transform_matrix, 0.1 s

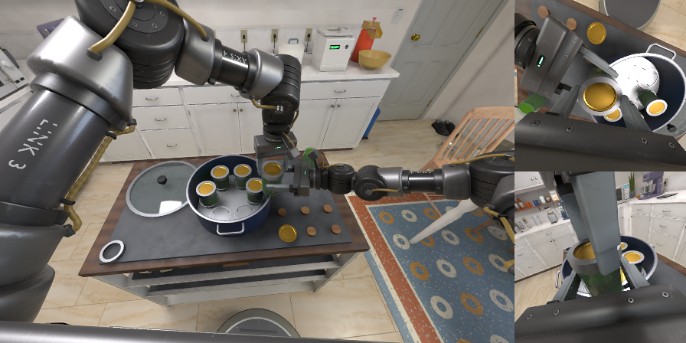R 537 -28 215, 15 97 -21, 99 -15 0, 68. L 537 -28 259, 0 0 -100, -24 97 0, 72. Camera 130 3 685, 68 3 -73, 4 -100 0
right matrix: 0.030 0.988 0.152 0.537 0.208 -0.154 0.966 -0.028 0.978 0.003 -0.210 0.215; gripper: 0.068
left matrix: -0.970 -0.244 0.001 0.537 -0.244 0.970 0.003 -0.028 -0.002 0.003 -1.000 0.259; gripper: 0.072

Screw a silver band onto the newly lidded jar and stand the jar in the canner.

right matrix: -0.005 1.000 -0.014 0.537 0.210 0.015 0.978 -0.028 0.978 0.002 -0.210 0.217; gripper: 0.059
left matrix: -0.967 0.254 0.002 0.537 0.254 0.967 0.002 -0.027 -0.001 0.003 -1.000 0.258; gripper: 0.062
